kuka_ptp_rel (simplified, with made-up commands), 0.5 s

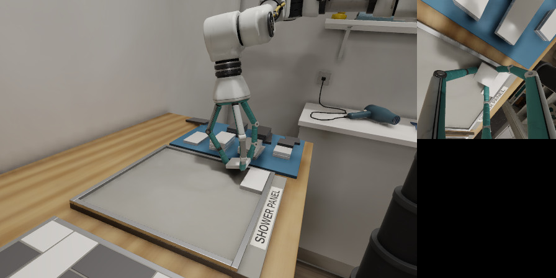R joints 90 13 -107 104 100 -73 -90, 425 79 44, -24 1 -97, -97 5 24, 53, tips 0 -31 199, 29 17 199, -29 16 199. Torso joints 467. Base. Camera 321 628 303, 30 -88 -36, -93 -35 8

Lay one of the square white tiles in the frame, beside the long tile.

PTP_REL {A1 -0.61, A2 0.15, A3 -0.42, A4 -0.16, A5 -0.67, A6 0.37, A7 -0.19}
GRIP(37.8)
SET_thumb({thumb_x 0.0, thumb_y -2.3, thumb_z 0.2})
SET_index({index_x 3.0, index_y 1.9, index_z 0.4})
SET_middle({middle_x -3.0, middle_y 2.0, middle_z 0.5})
